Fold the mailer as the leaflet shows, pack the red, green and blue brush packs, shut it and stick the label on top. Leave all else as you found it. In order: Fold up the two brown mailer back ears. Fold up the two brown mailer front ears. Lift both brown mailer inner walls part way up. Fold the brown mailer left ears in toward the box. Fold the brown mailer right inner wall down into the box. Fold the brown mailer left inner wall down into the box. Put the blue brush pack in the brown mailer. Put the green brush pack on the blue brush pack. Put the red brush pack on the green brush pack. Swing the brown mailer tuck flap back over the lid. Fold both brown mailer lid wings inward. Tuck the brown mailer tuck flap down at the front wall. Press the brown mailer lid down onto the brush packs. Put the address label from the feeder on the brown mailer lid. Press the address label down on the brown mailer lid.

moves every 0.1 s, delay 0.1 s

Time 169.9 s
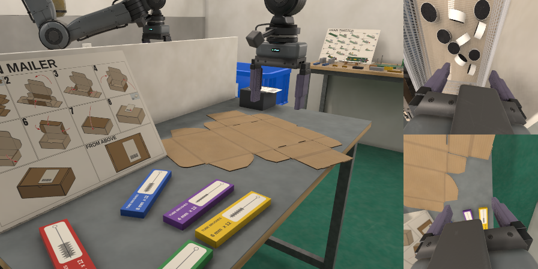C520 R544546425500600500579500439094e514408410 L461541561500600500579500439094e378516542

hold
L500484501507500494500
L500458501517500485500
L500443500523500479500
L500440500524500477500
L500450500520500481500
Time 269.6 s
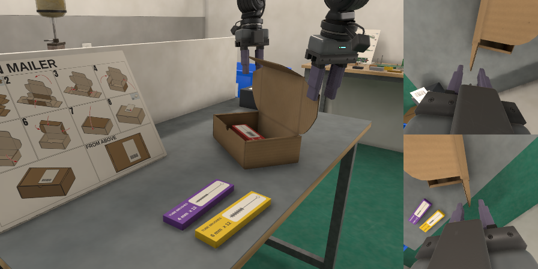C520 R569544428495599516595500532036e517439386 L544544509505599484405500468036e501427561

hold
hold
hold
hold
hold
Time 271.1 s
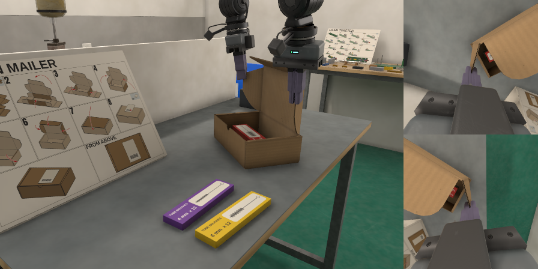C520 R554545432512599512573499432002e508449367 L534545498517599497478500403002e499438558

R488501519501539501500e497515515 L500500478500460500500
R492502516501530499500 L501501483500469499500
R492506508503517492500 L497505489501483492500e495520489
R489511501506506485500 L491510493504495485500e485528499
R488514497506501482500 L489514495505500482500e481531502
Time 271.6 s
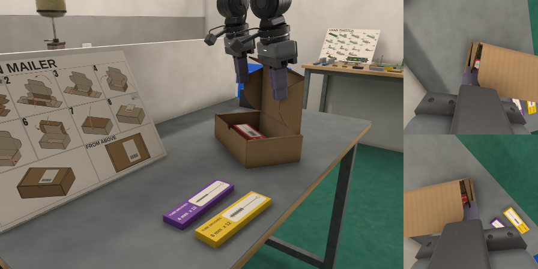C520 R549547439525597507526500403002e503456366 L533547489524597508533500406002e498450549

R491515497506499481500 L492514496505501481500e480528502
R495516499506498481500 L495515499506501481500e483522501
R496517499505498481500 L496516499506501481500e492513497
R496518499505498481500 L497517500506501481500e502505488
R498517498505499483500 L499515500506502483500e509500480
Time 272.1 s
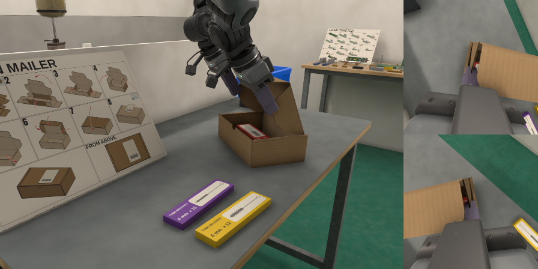C520 R545555438558580517527501404002e496459357 L529555488557580518532498405002e492460547

R500511499502499490500 L501509501504501490500
hold
R501501500500499500500
hold
hold
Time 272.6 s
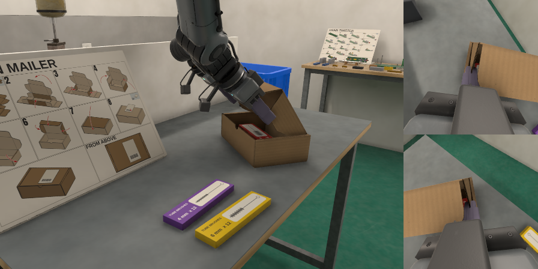C520 R545558437567571520528501404002e496461359 L529559488567572521531499405002e494460543

L499500500500500500514
hold
L500499500
hold
L497497500e497502505
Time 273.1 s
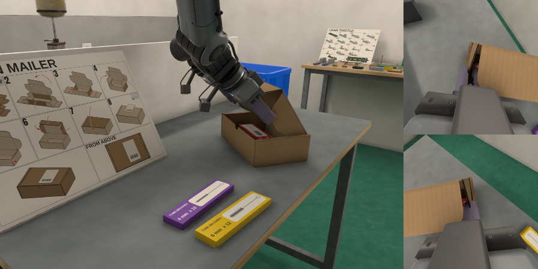C520 R545559437567571520528501404002e496461359 L529558488567572521531499405016e494460543

R500501500 L482483496e491504514
L466467492
L462460489498498500500
L468460486494494500540
L486472485488487502500
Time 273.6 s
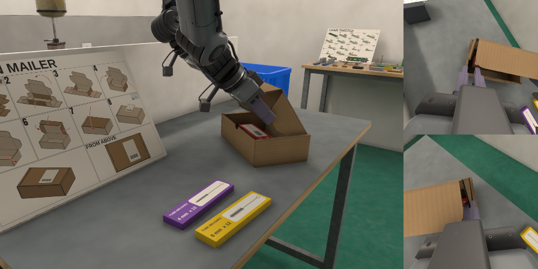C520 R545559437567571520528501404002e496461359 L514542483565573520535495406016e485465553

L503485484482481504500
L512491484479478504500
L514492485480476504500
L514492486481475505500
L513492485481475505500
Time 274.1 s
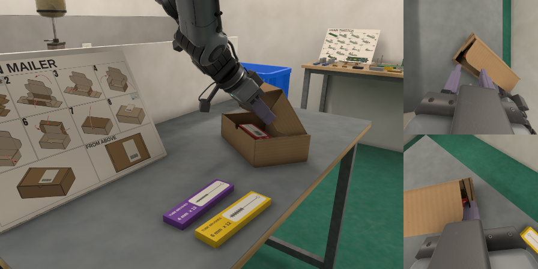C520 R545559437567571520528501404002e496461359 L519535475550585516571470437056e465480551

L514492485483475505500
L514492485484474505500
L513492485485473506500
L514492486486473506500
L514492485488473507500
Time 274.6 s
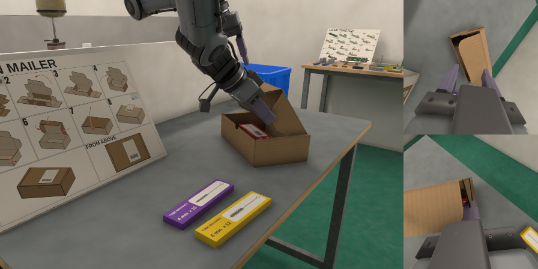C520 R545559437567571520528501404002e496461359 L527531467533594510594468491056e453490532

L515495487489474507500
L523509492492479505500
L529523499495485503500
L521526501497492502500
L509523501
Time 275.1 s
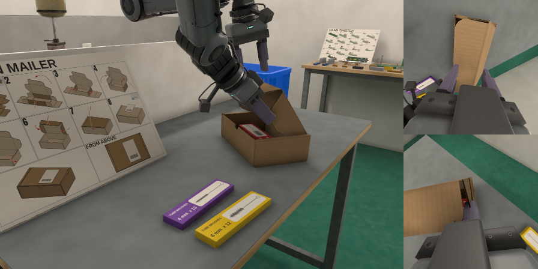C520 R545559437567571520528501404002e496461359 L538538463520598506594479528056e456491516

L502514501
hold
hold
hold
R500500501500500501514
hold
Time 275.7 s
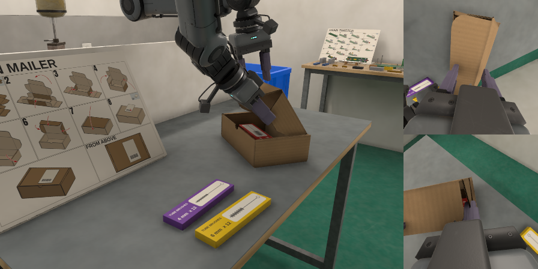C520 R545559437567571520528501404002e496461359 L539541463520598506594479528056e456491515

hold
hold
hold
hold
R497503499500500504500
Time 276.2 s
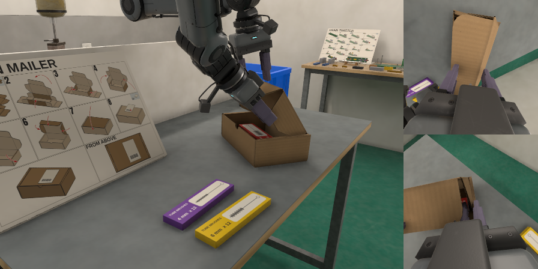C520 R545559437567571521528501404016e496461359 L539541463520598506594479528056e456491515

R492507497500499510500
R490509495499498512500
R492507495499499510500
R499506492506497509500
R511506482517493512500e496486478
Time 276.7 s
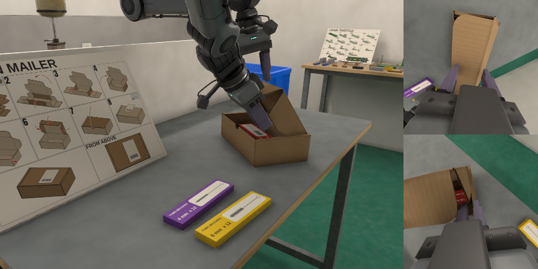C520 R541562435552581525531510405016e494459354 L539541464521598506594479528056e456491515

R526507483522492513500e501488487
R542510500522492511500e509501513
R538512513516494508500e512510528
R519512511507497503500e506510523
R504512504e501508513 L500503500502500494500
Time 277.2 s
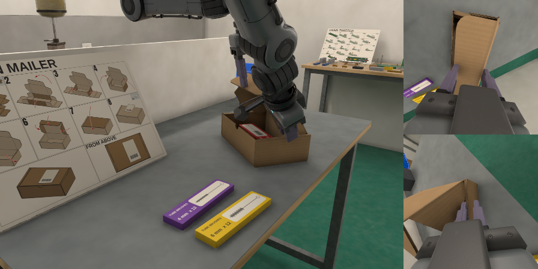C520 R557568435534576555537543418016e497460359 L539541464521598506594478528056e456491515

R499509500500500500500e499505506 L498508498505500485500
R499506500e499503503 L498514499505500481500
L497520500504500484500
L497525501503500490500e509496508
L500526502501500497500
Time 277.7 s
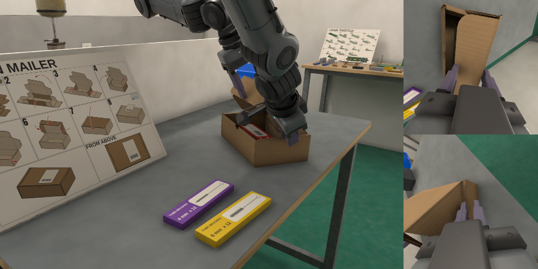C520 R557570435533576556537544418017e496461360 L538549463546588514584452525056e463487529

L499527501500501501500
L498526501e490505487
L497525501501500498500e494504489
L496521500502500493500e501500493
L496515500501500497500e495502492
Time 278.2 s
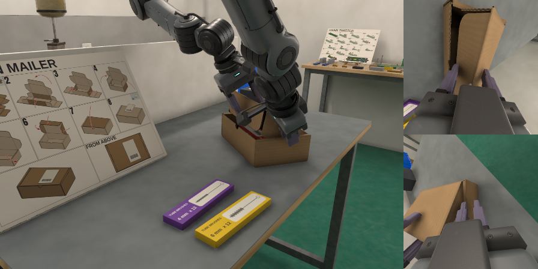C520 R557570435533575556537545419017e496461361 L537562462550585514582448524057e460489524

L495509499497500512500e483507486
R496498495497501501500 L494507499494500522500
R491479483493500503500 L495507500494500522500
R487461471488499507500 L495508500494500521500
R486458463481497511500e513453474 L496508499494500520500
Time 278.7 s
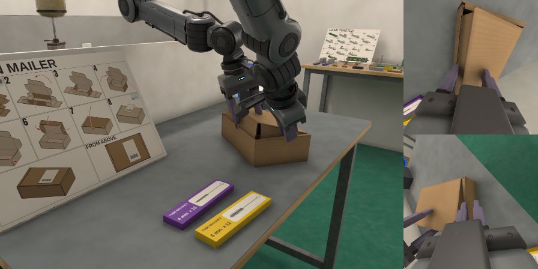C520 R554561428529583549535538414016e497452351 L535566462521597506593478528056e453491512

R485465465477492511530 L497509500495500517500
R486477470479483505500 L498510500496500513500
R485488476482476501500 L498509500497500509500
R486493481485472499500 L498506500
R488493483487470499500e511482505 L499504500
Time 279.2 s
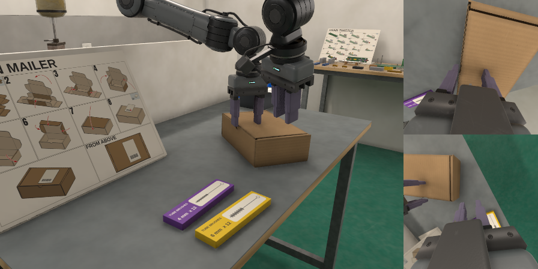C520 R546549412512597522562510422039e504436349 L534569462501600500596499529056e456489503

R487494482487470500500e511481506
R488494482488471501500 L499502500
R489494482489471503500
R489495485490473503500 L499502500500500501500
R492496489493480502500
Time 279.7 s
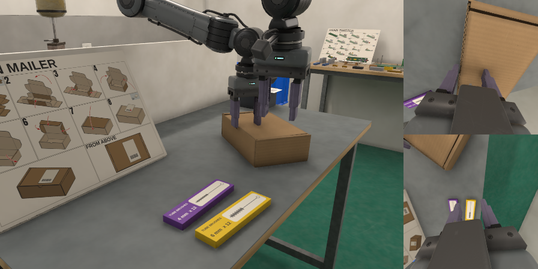C520 R540546403502600504594499466046e509428352 L534570462500600500596500529056e457489502

R494498492496488502500
R498499496498495501500 L499501500
R499500500
hold
hold
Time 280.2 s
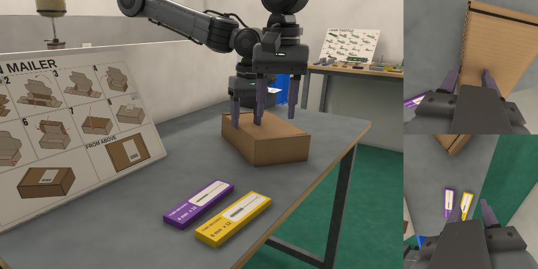C520 R539545401500600500597500477046e510427353 L534570462500600500596500529056e457489502

R499480500e500486495 L499474500
R500459500e498475489 L499449500
R502452499500500500500e496472487 L501452499
R500453500e496472489 L501467500
R499453500 L499483500
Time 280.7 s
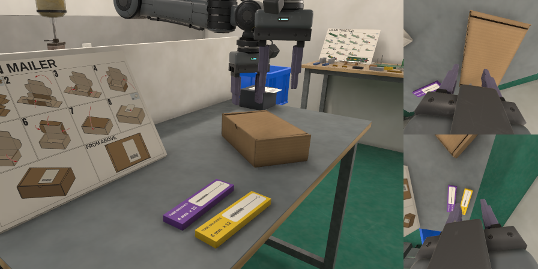C520 R539526401501600500597499477046e508415347 L534551462500600500596500529056e454490505

R500455500
R500465500
R500477500
R500489500
hold
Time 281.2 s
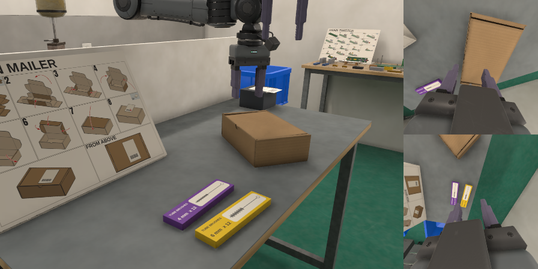C520 R538509401500600500597500477046e506406344 L533550462500600500596500529056e454491505

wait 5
L501500500
hold
hold
hold
B500500497
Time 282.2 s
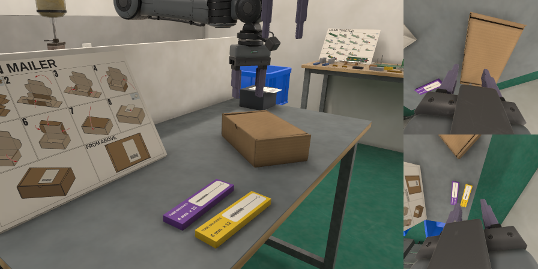C520 R538509401500600500597500477046e506407344 L534550462500600500596500529056e454490505

B501502486
R500500500 B502503471
L500500499 B503504456
B503506445
B504507437
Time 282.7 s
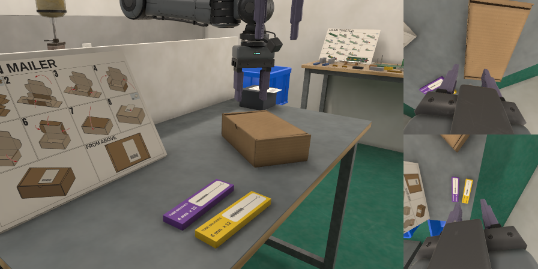C520 R532509388500600500593500464046e492407336 L535550449500600500599500516056e461490502

B504507432
B504507431
B504507433
B504506440
B503505450
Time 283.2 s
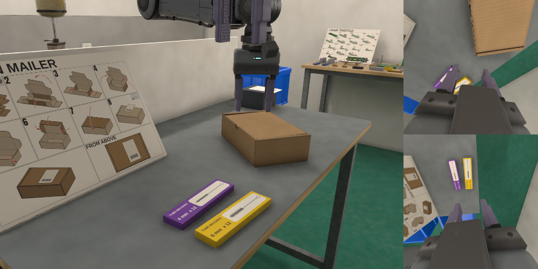C520 R513509367500600500581500442046e461407327 L531550425500600500600500490056e474490495

B502504461
B502502475
hold
L501500500
hold
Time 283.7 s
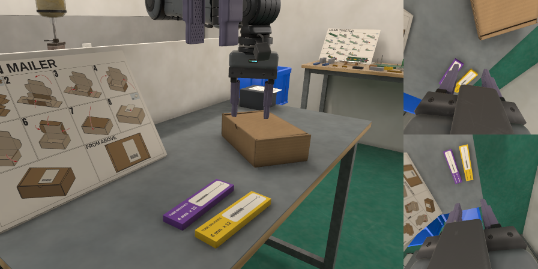C520 R506509361500600500576500435046e451407325 L530550417500600500598500482056e478490492

hold
hold
hold
hold
L510499524504503501512
L519498547507506502500
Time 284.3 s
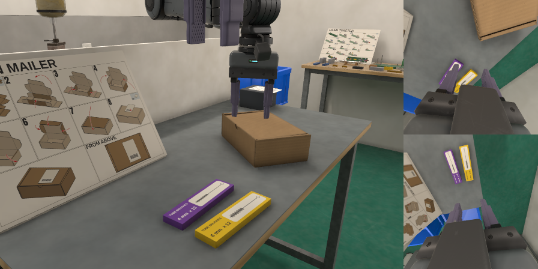C520 R506509361500600500576500435046e452407325 L531550421499600502598501481056e478491494

L523499557508507503500
L522499556509507503500
L522498554509507503500
L523498554509507503500
L523499555508507504500
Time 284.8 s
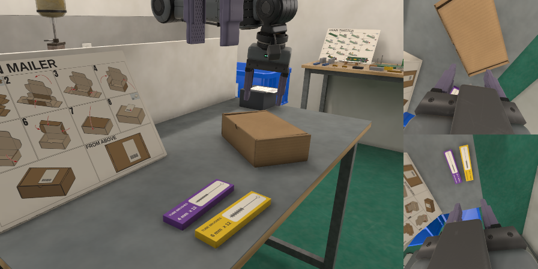C520 R506509361500600500576500435046e451407325 L543549453495598519594511468068e482492506

L523499555508507504500
L522498554509507504500
L522498554509506504500
L522498554508506504500
L522499554508507505500
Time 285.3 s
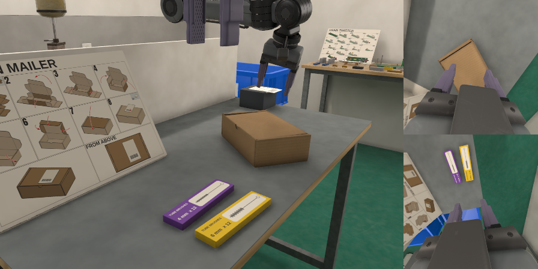C520 R506509361500600500576500435046e451407325 L556548483491593534588524459068e488491517

L522499554508507505500
L523498554508506505500
L522498555508506505500
L522498555508506505500
L523498554508506506500
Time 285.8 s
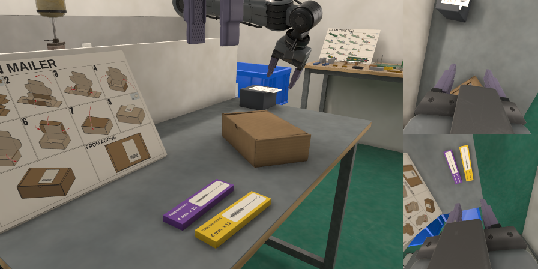C520 R506509361500600500576500435046e451407325 L568547514486586550579539454068e496487528

L523498554507506506500
L522498554507506506500
L522499554508506506500
L522498554508505506500
L521499553507505506500e528477510
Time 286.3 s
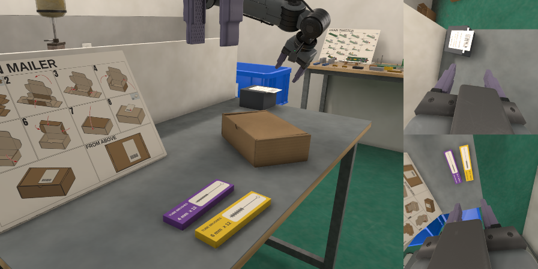C520 R506509361500600500576500435046e451407325 L581547545482575563568556453068e509478537

L515506552506505506500
L508513548505504505500
L498517533503502503500
L491517516
L492511505
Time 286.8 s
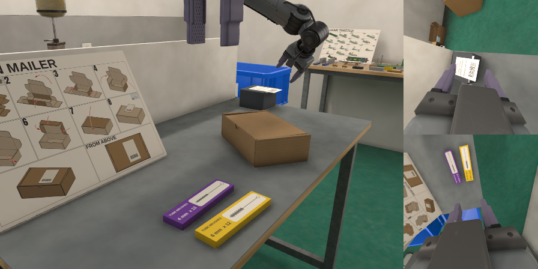C520 R506509361500600500576500435046e451407325 L583553566480569570561564454068e517470539

L497504501
hold
hold
hold
hold
hold
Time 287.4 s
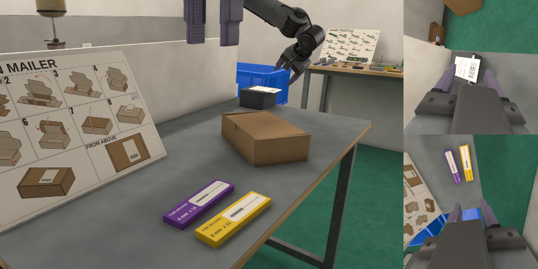C520 R506509361500600500576500435046e452407325 L582554566481569570561564453068e517471539

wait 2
L491513505500501500500
L483525511
L482525512
L488519509
L493513506
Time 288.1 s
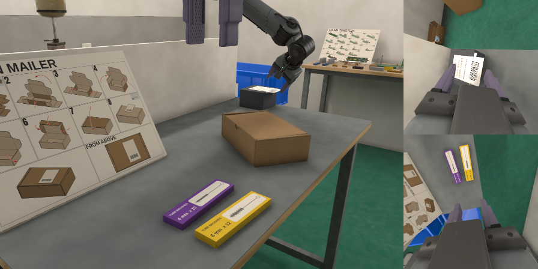C520 R506509361500600500576500435046e451407325 L576564571481569570561564453068e514473539

L495508504
L498503502
hold
L500500500500500500474
hold
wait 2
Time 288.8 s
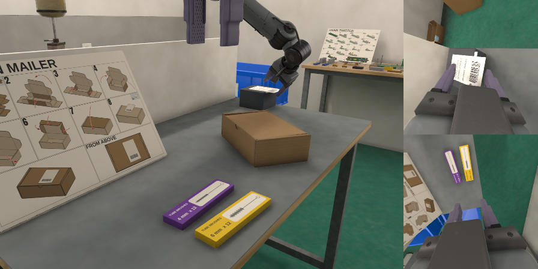C520 R506509361500600500576500435046e452407325 L574566572481569570560564453068e514473539

hold
hold
hold
hold
L500500500500500500482
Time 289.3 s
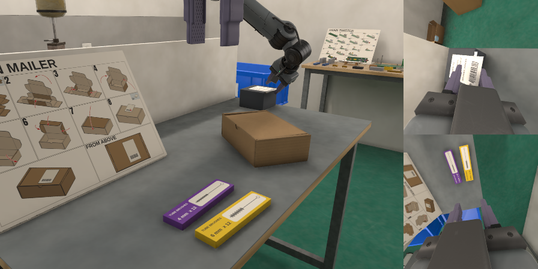C520 R506509361500600500576500435046e452407325 L574566572481569570560564453042e514473539

L501498499
L502497499500500500472
hold
hold
L501500499
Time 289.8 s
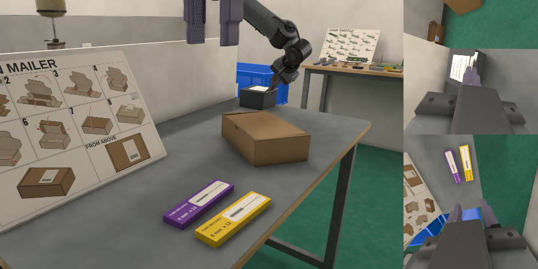C520 R506509361500600500576500435046e452406325 L575565572481569570560564453000e514473539

hold
hold
L500496500
L498489501
L495482503
L492477506
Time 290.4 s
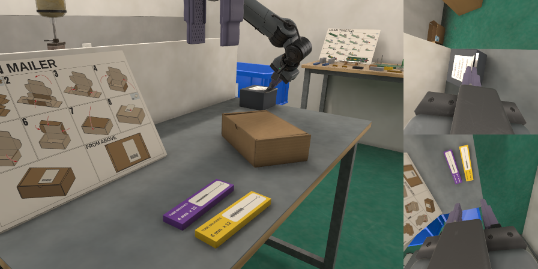C520 R506509361500600500576500435046e452407325 L574562572481569570561564453000e509474544

L489472508
L487467511
L487466512
L487466511
L488468510
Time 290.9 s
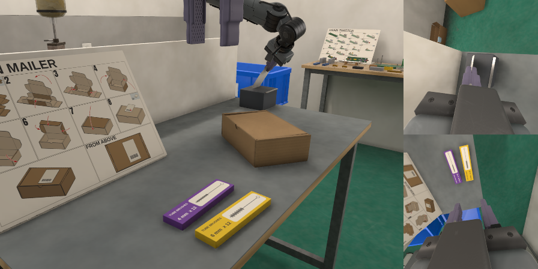C520 R506509361500600500576500435046e451407325 L568544577482569570561564453000e494477556

L489472508
L493484505
hold
hold
hold
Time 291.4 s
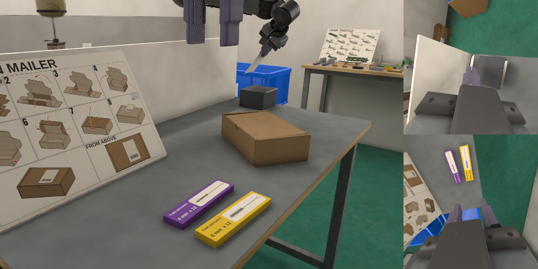C520 R506509361500600500576500435046e451407325 L564535580481569570561564453000e489478558

L497500477492509504500
L494500455484519508500e481522473
L491501447482523509500
L492500449483524508500
L493499451484525507500
